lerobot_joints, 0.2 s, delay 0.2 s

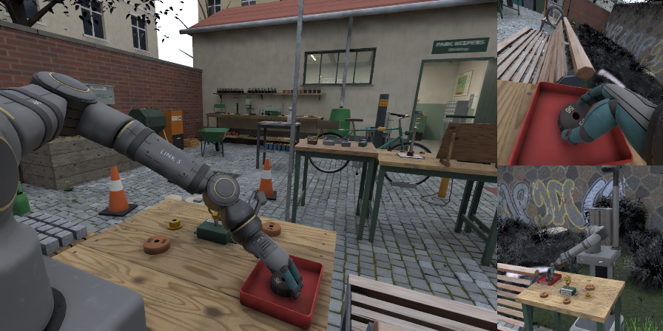R joints 137 -75 118 117 47 25 94, 406 -216 22, 34 -20 -92, -53 -85 -1, 49, tips 13 7 104, 18 69 105, 3 69 105. Torso joints 581. Base. Camera 0 -298 361, 90 36 -25, 38 -92 2
{"j1.pos": 136.6, "j2.pos": -75.3, "j3.pos": 118.4, "j4.pos": 117.2, "j5.pos": 46.7, "j6.pos": 24.7, "j7.pos": 93.9, "grip.pos": 61, "thumb_x.pos": 12.8, "thumb_y.pos": 7.5, "thumb_z.pos": 104.4, "index_x.pos": 17.7, "index_y.pos": 69.4, "index_z.pos": 105.4, "middle_x.pos": 2.9, "middle_y.pos": 69.5, "middle_z.pos": 105.2, "t1.pos": 580.8, "forward.pos": 0.0, "left.pos": 0.0, "turn_left.pos": 0.0}

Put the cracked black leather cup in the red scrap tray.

{"j1.pos": 136.2, "j2.pos": -74.8, "j3.pos": 117.7, "j4.pos": 117.7, "j5.pos": 46.4, "j6.pos": 25.1, "j7.pos": 93.7, "grip.pos": 69, "thumb_x.pos": 12.6, "thumb_y.pos": 3.7, "thumb_z.pos": 104.5, "index_x.pos": 17.7, "index_y.pos": 71.9, "index_z.pos": 105.5, "middle_x.pos": 2.9, "middle_y.pos": 71.8, "middle_z.pos": 105.5, "t1.pos": 580.8, "forward.pos": 0.2, "left.pos": 0.0, "turn_left.pos": 0.0}
